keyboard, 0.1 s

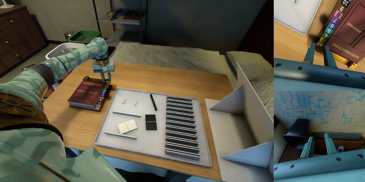R 313 905 -397, 38 91 -18, 4 18 98, 30. L -179 492 570, 0 100 1, -100 0 -9, 24. Base. Head 39 46. Camera 1361, 0 72 70, 100 0 0

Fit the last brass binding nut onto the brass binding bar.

L> a5 r2 w2 q10 x24
